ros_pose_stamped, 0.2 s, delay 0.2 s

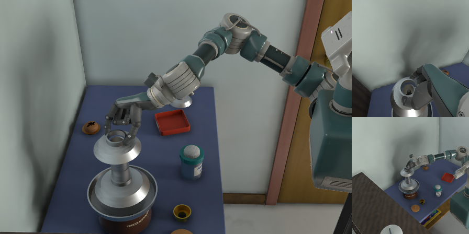R 624 148 327, 27 58 -77, 90 -43 0, 32, tips 15 15 124, 15 78 125, 7 45 63, -10 42 56, -22 41 51. Base. Camera 322 929 1051, 14 -77 -63, -98 -19 0
pose: {position: {x: 0.6238, y: 0.1482, z: 0.3273}, orientation: {x: -0.794, y: -0.505, z: -0.288, w: 0.180}}
gripper: {position: 0.0315}
thumb: {thumb_x: 0.0150, thumb_y: 0.0149, thumb_z: 0.1243}
index: {index_x: 0.0149, index_y: 0.0778, index_z: 0.1253}
middle: {middle_x: 0.0065, middle_y: 0.0450, middle_z: 0.0629}
ring: {ring_x: -0.0105, ring_y: 0.0424, ring_z: 0.0561}
little: {little_x: -0.0219, little_y: 0.0414, little_z: 0.0513}
base: {forward: 0.0000, left: 0.0000, turn_left: 0.000}

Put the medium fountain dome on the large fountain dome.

pose: {position: {x: 0.6228, y: 0.1480, z: 0.2984}, orientation: {x: -0.794, y: -0.505, z: -0.287, w: 0.180}}
gripper: {position: 0.0160}
thumb: {thumb_x: 0.0158, thumb_y: 0.0274, thumb_z: 0.1223}
index: {index_x: 0.0161, index_y: 0.0660, index_z: 0.1236}
middle: {middle_x: 0.0065, middle_y: 0.0445, middle_z: 0.0632}
ring: {ring_x: -0.0107, ring_y: 0.0427, ring_z: 0.0557}
little: {little_x: -0.0214, little_y: 0.0412, little_z: 0.0519}
base: {forward: 0.0002, left: 0.0001, turn_left: 0.000}
